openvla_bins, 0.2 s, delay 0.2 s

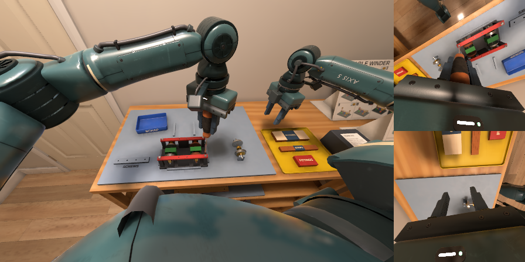R 297 -57 518, 0 68 73, 23 71 -66, 50. L 31 -13 379, 0 69 72, -80 -44 41, 29. Base. Head -18 47. Camera 498, 0 -68 -73

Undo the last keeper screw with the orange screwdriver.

128 128 128 128 128 128 115 129 131 130 128 128 128 0 128 128 128 128 128
